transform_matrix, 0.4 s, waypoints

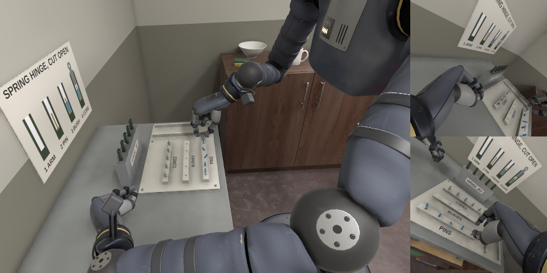R 413 -91 58, 17 0 -99, 98 -2 17, 3, tips 14 34 124, 16 61 126, 6 44 74, -10 40 66, -22 39 60. L 592 139 68, -37 -86 -34, -92 40 0, 0, tips 14 -39 123, 22 -48 125, 4 -49 125, -12 -51 122, -28 -53 110. Base. Camera 436 547 499, -4 -81 -58, -100 7 -3
right matrix: 0.024 0.985 0.172 0.413 1.000 -0.024 -0.001 -0.091 0.003 0.172 -0.985 0.058; gripper: 0.003; thumb: 0.014 0.034 0.124; index: 0.016 0.061 0.126; middle: 0.006 0.044 0.074; ring: -0.010 0.040 0.066; little: -0.022 0.039 0.060
left matrix: -0.136 -0.918 -0.372 0.592 -0.315 0.397 -0.862 0.139 0.939 0.000 -0.343 0.068; gripper: 0.000; thumb: 0.014 -0.039 0.123; index: 0.022 -0.048 0.125; middle: 0.004 -0.049 0.125; ring: -0.012 -0.051 0.122; little: -0.028 -0.053 0.110
base: 0.000 0.000 0.000

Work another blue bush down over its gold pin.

right matrix: 0.025 0.985 0.170 0.413 1.000 -0.025 -0.004 -0.100 0.001 0.170 -0.985 0.057; index: 0.015 0.060 0.126; little: -0.021 0.039 0.060
left matrix: -0.136 -0.918 -0.373 0.592 -0.315 0.397 -0.862 0.139 0.939 0.000 -0.343 0.068; thumb: 0.014 -0.042 0.123; index: 0.022 -0.051 0.125; middle: 0.004 -0.049 0.124; little: -0.027 -0.054 0.110
